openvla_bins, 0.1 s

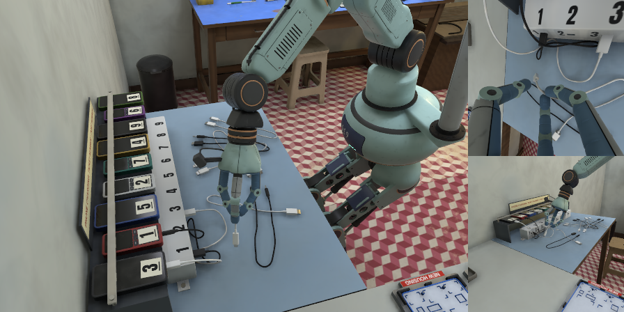R 7 116 757, -6 97 23, 11 -22 97, 18, tips 0 -36 147, 8 2 145, -7 2 145. Base. Camera 672, 0 -75 -66

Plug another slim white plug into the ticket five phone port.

129 134 132 126 119 120 7 128 128 128 128 128 128 128 128 128 128 128 128
